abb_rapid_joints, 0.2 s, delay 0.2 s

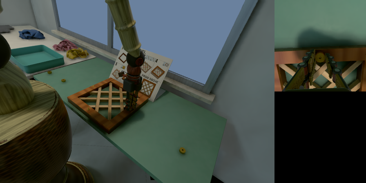R joints 33 16 40 100 -1 24 63, 433 -266 64, 0 -1 -100, -99 10 0, 26. Torso joints 249. Base. Camera -67 -546 567, 73 37 -57, 52 -85 12
MoveAbsJ [33.3,16.4,39.9,99.7,-0.8,23.7,63.3], vmax, fine, tool0;
g_MoveTo 26.0;
Set_torso [249.3];
Set_base [0.0,0.0,0.0];

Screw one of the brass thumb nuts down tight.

MoveAbsJ [33.4,16.2,40.1,99.5,0.2,24.1,119.6], vmax, fine, tool0;
g_MoveTo 16.4;
